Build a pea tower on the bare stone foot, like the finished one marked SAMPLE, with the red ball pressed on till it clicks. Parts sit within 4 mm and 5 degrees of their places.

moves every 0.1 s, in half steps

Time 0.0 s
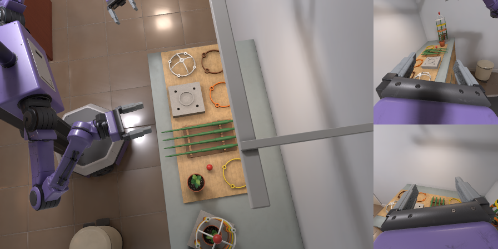C572 R461748337595511530532477408094e360794275 L428795472544507411417540462094e327758525

hold
L502498500
L510488498498496500500
L524470494498490498500
L540444491494484498500
L558416487492476498500
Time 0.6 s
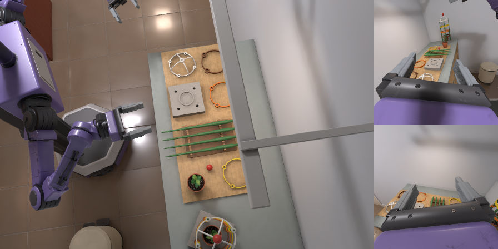C572 R461748337595511530532477408094e360794275 L432790471549505413419540457094e327757525

L572392483488468498500
L580370480486462500500
L582350476482458502500
L579336471480454506500
L569328465478452510500
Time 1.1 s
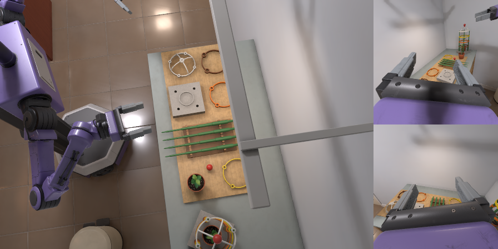C572 R461748337595511530532477408094e360794275 L448764467569497428433533434094e328750521

L555328459476450514500
L537336451476452520500
L517350440476454526500
L493368430475458532500
L472390419479460538500e481438454
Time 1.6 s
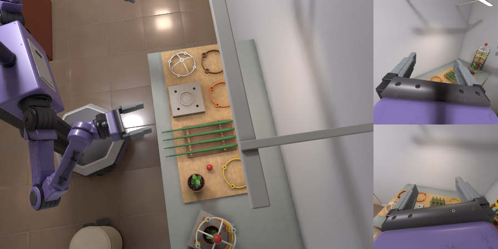C572 R461748337595511530532477408094e360794275 L454736458587499451451515414094e327737514

L450416411483466544500e479440454
L430442407487470548500e477444452
L414468404491476550500e473446451
L402490404495478550500e473450451
L394506408499482550500e473454453
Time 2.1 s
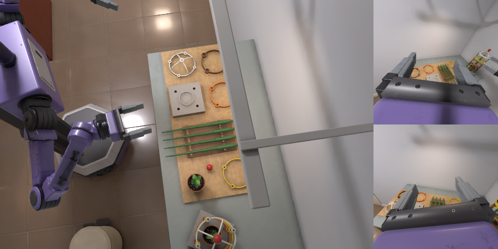C572 R461748337595511530532477408094e360794275 L439724438592525469470493405094e322726505

L392518416503486548500e475460458
L393524426505488544500e475466462
L401528438505490540500e479472468
L415526452505492532500
L433522465505494526500
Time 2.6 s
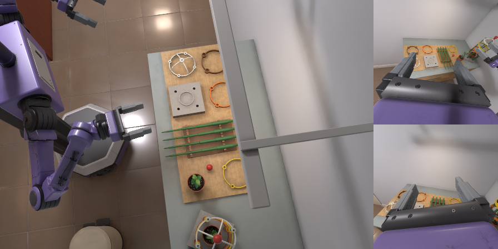C572 R461748337595511530532477408094e360794275 L420729425584550477480489403094e318720498

L454516477504496518500
L474510488
hold
hold
hold
hold
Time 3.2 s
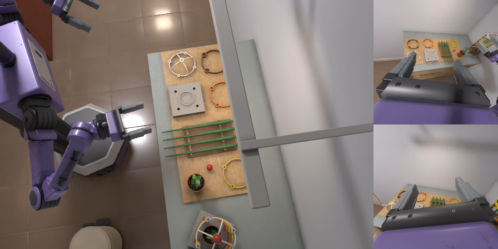C572 R461748337595511530532477408094e360794275 L415730423580555479482489402094e316718496

B502500498
B512500489
B527499474
R506502500 B543498458
L518506504500502502500 B554497448
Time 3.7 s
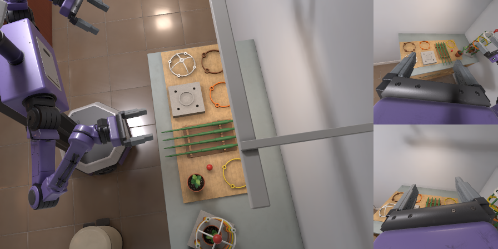C572 R465748329597511522524477406094e361794276 L427730418579555472474489404094e331718499

B561497444
L508502497 B561497444
R498500496 B555497448
B544498457
L489496498 B530499472
